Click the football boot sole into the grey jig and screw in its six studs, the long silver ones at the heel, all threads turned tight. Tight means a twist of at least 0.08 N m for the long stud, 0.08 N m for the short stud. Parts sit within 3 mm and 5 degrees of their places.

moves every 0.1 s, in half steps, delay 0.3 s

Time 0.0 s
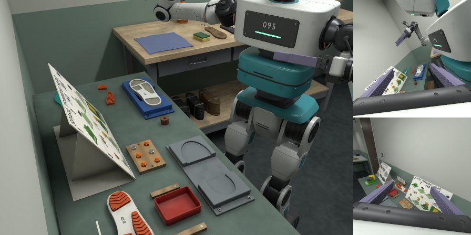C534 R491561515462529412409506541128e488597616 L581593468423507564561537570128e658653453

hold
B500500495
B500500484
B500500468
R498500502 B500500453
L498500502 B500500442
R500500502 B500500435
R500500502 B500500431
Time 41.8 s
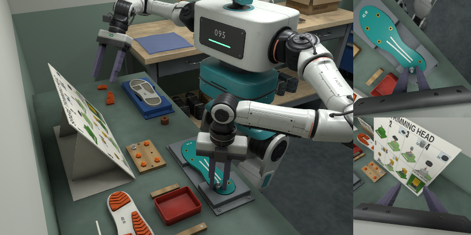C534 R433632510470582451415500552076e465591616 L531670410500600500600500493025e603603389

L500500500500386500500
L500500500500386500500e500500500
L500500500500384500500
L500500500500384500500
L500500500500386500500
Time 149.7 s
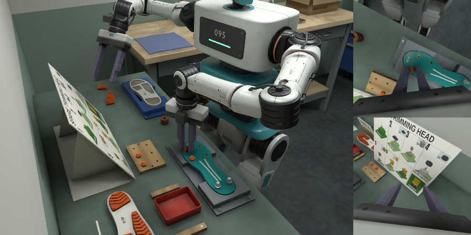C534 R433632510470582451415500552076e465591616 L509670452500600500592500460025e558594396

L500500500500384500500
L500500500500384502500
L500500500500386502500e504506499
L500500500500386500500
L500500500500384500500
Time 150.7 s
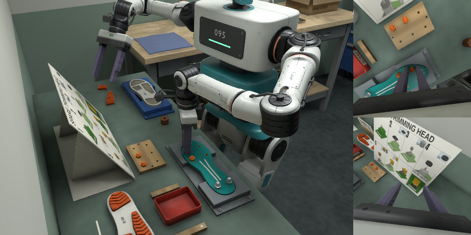C534 R433632510470582451415500552076e465590616 L509670452500600500470500595025e559599396

L500500500500386500500e498508502
L500500500500394500475
L500500500500432500500
hold
hold
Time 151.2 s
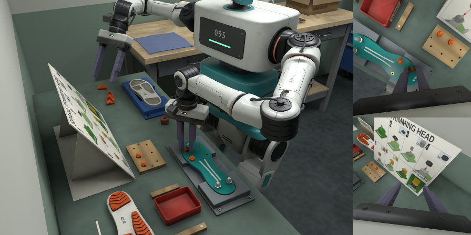C534 R433632510470582451415500552076e465591616 L509670452500600500402500520025e560602397

hold
hold
L500500502500508500500
L500500502500548500500
L500500502500592500500
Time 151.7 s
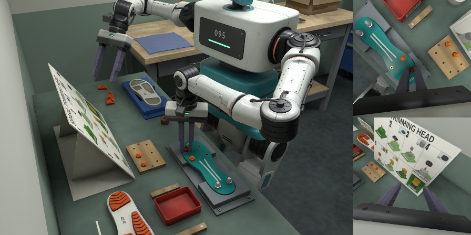C534 R433632510470582451415500552076e465591616 L509670452500600500400500510016e560602397

L500500502500610500500
L500500502500614500500
L500500502500616500500e498482498
L502500502500614500500
L502500502500614500500
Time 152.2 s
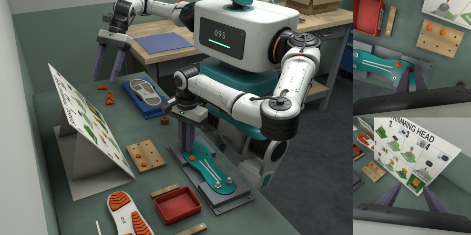C534 R433632510470582451415500552076e465591616 L509670452500600500436500577016e560600396

L502500500500616500500
L502500500500616500500
L502500500500614500500
L502500500500614500500
L502500500500614500500e495486503
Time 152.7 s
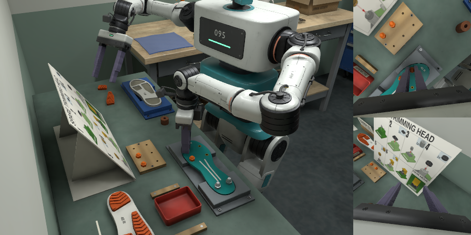C534 R433632510470582451415500552076e465591616 L509670452500600500539500592016e559597396

L502500500500614500500
L502500500500614498500
L502500500500614498500
L502500500500614500500
L500500500500616500500
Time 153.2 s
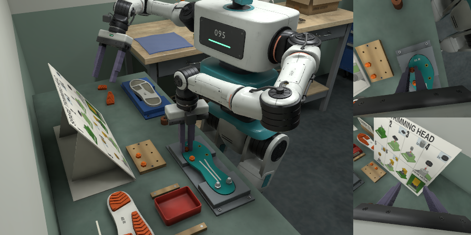C534 R433632510470582451415500552076e465591616 L509670452500600500600500509016e559594396

L500500500500616500500
L500500500500614500500e496484501
L500500500498606500500
L500500500498568500500
L500500500500526500500
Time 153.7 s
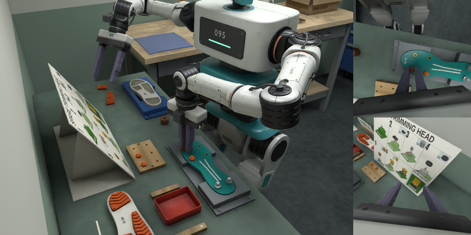C534 R433632510470582451415500552076e465591616 L509670452500600500555500416016e558592396

hold
hold
L500500500500504500510
L500500500500502500509
hold
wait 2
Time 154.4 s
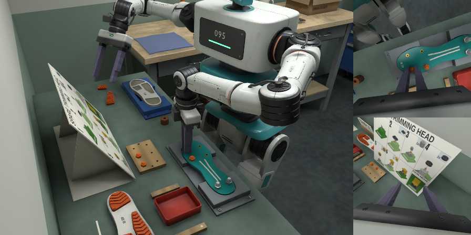C534 R433632510470582451415500552076e464591616 L509670452500600500528500404016e558591396

L500500500500502500500
L500498500500500500500
L500486500500490500500
L498472498500476500505
L488464494500450500500
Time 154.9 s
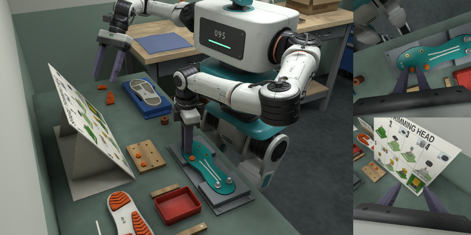C534 R433632510470582451415500552076e464591616 L509670452500600500528500404025e558591396

L480466492500424500500
L469478489500406500500
L462490486500396500500
L460498485500394500500
L460502485500394500500
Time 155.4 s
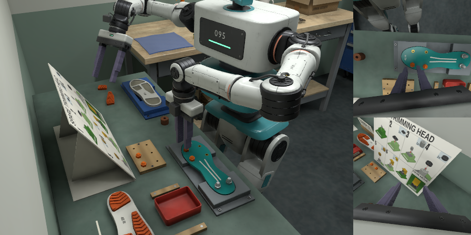C534 R433632510470582451415500552076e465591616 L505662450500600500574500433030e557588397

L460500485500392500500e482498510
L457500483500392500500e480494513
L457500483500392502500
L460502485498394502500
L458500485498394500500
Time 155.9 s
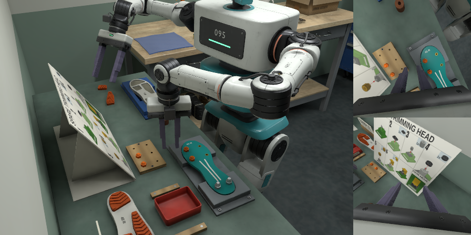C534 R433632510470582451415499552076e465590616 L493662446501600500596499528030e552588400

L457500483500392500500
L457500483500392502500
L459500483498392502500
L460500485498394500500
L464504486500400500500
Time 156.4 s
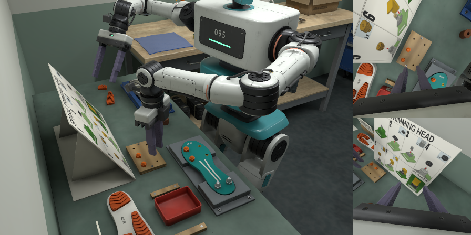C534 R433632510470582451415500552076e465590616 L482662441500600501526499596030e546589404

L475512491500434502500
L487518495498472502500
L495512497
hold
L500500500500500500500
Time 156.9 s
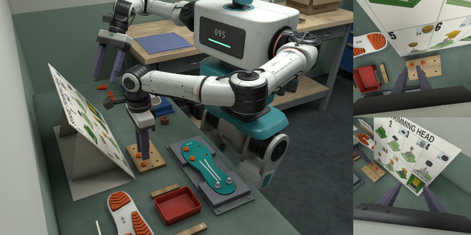C534 R433632510470582451415500552076e465590616 L474664438500600500457500590030e542591407

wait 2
L500516500
L500532500
L500534500
L500528500
L500524502
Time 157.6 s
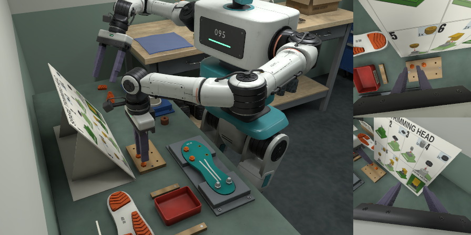C534 R433632510470582451415500552076e465590616 L474667438500600500456500590030e542593408

L500518500500500500470
L500508500
L500502500
hold
hold
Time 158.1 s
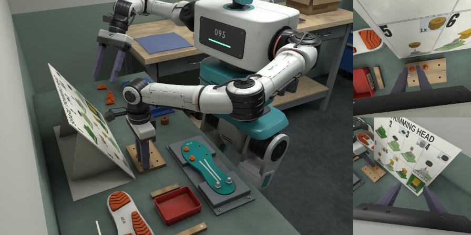C534 R433632510470582451415500552076e465590616 L474674438500600500456500590029e542595408

hold
L500486500500494500500
L500472500500488500500
L500456500500482500500e500472498
L506446501500474500500e505464493
L532450505500464500500
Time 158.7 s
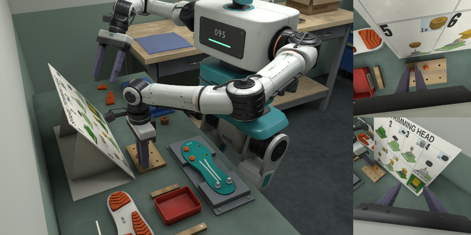C534 R433632510470582451415500552076e465590616 L474672438500600500453500589016e542594408

L564464510500456500500
L591480512500450498500
L608494515502448498500
L615502517502448498500
L615502519502446498500
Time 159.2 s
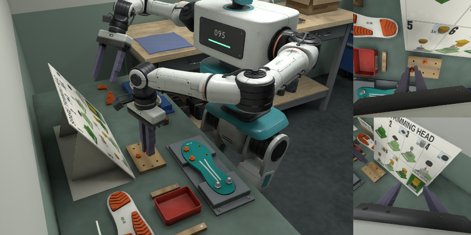C534 R433632510470582451415500552076e465591616 L483660440499600499428499569016e550587401

L615500519502446498500
L612500516502450498500
L591502512501458496500
L566502510501470496500
L534502507502484498500
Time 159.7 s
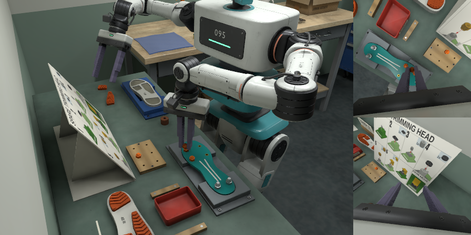C534 R433632510470582451415500552076e465590616 L514659445498600500403498526016e570586391

hold
L500500502500500498500
L500500500
L500504500
L500528500e498510500
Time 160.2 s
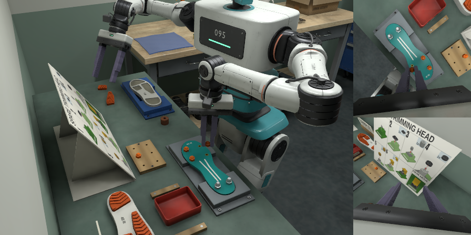C534 R433632510470582451415500552076e465591616 L526660446500600500400500507016e575587390

L500550500e496520499
L500542500e498518500
L500524500
L500514500
L500510500
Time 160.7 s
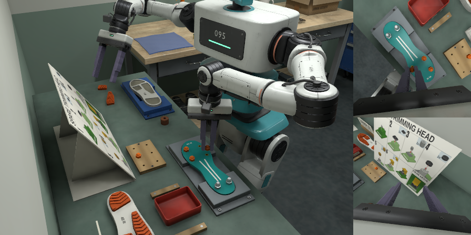C534 R432632510470582451415500552076e465591616 L526667446501600500400501507016e574590390

L500508502
hold
hold
L500506500500548500500
L500506500500598500500
L500506500500616500500e498492500
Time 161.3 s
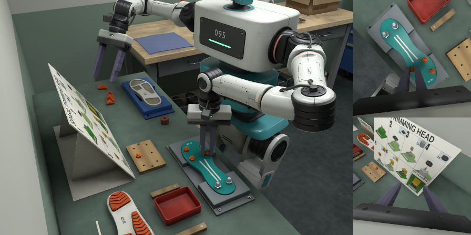C534 R433632510470582451415500552076e465591616 L526669446500600500400500507016e574591390

L500506502500618500500
L500506502500618500500
L500506502500618500500
L500506502500618500500e498490500
L500506502500618500500
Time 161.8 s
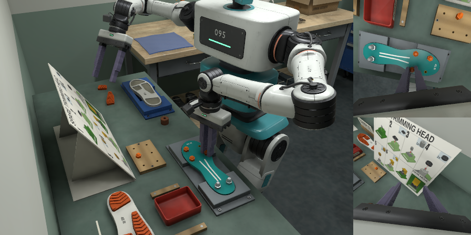C534 R433632510470582451415500552076e465590616 L526669446500600500444500583016e574589390

L500506502500618500500
L500506502500618500500
L500506502500618500500e498490500
L500506502500618498500
L500506502500618498500
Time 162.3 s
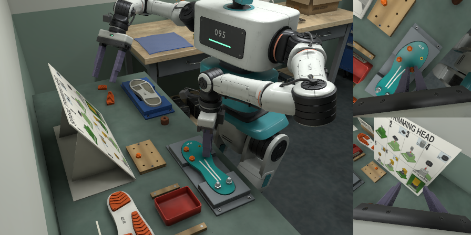C534 R433632510470582451415500552076e465590616 L526669446499600500549501587016e574587390

L500506502500618500500
L500506502502618500500
L500506502500618498500e494490501
L500506502500618500500
L500506502500618500500
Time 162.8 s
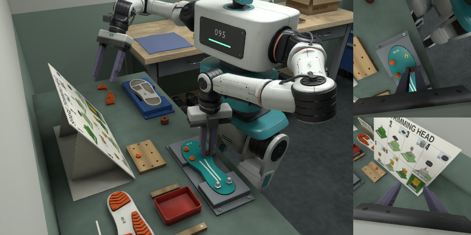C534 R433632510470582451415500552076e465590616 L526669446499600500600501496016e573585391

L502506502500618498500
L502506502500618498500e494490501
L502506502500618500500
L502504502500618498500
L502504502500618498500
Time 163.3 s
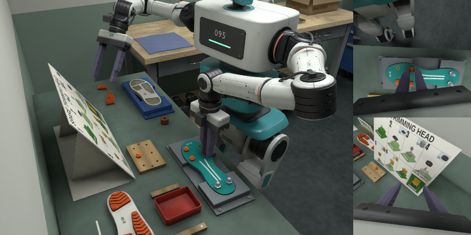C534 R433632510470582451415500552076e465591616 L525669446500600500542500409016e573583391

L502504502500610500510e497494503
L502504502500568500509
L502504502500524498500
hold
hold
